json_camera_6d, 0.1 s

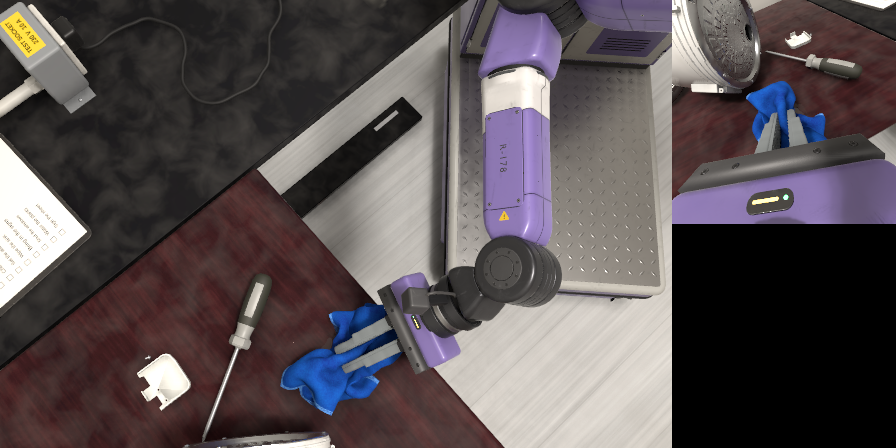R 19 176 811, -70 47 54, -41 -88 24, 14. Camera 1603, 0 -26 -97
{"arm": {"position": [0.019, 0.176, 0.811], "rotation": [-0.590, 0.050, -0.806, -0.405, -0.882, 0.242], "gripper": 0.014}}

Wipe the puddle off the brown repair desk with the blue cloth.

{"arm": {"position": [0.034, 0.181, 0.815], "rotation": [-0.600, 0.060, -0.798, -0.402, -0.885, 0.235], "gripper": 0.007}}
